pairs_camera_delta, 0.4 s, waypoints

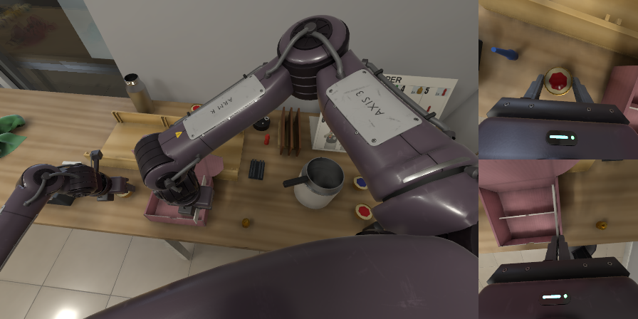R -118 129 605, 2 42 91, 99 9 -7, 2. L -405 104 739, -2 24 97, 100 -6 4, 57. Base. Head -18 56. Camera 1567, 0 -56 -83

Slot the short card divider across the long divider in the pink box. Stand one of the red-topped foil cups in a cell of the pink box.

R: position x=-81 y=-12 z=+29 rotation rx=+0.2 ry=-0.9 rz=-0.8 grip=+2 | L: position x=+0 y=+0 z=+0 rotation rx=+0.1 ry=-0.1 rz=+0.0 grip=-2 | base forward=+0 left=+0 turn_left=+0.0
